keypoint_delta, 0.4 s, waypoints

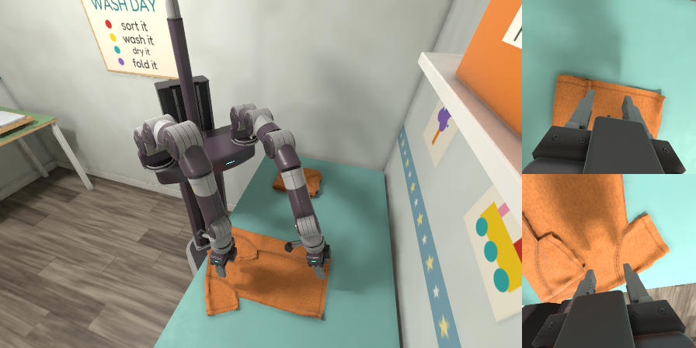R -129 802 468, 0 100 0, -30 0 -95, 52. L 219 804 462, 34 94 -10, -31 0 -95, 52. Base. Camera 1662, 0 63 78, 100 0 0

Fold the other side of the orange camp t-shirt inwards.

R499500499500501500500501500 L499500499500499499500499499 B568426501
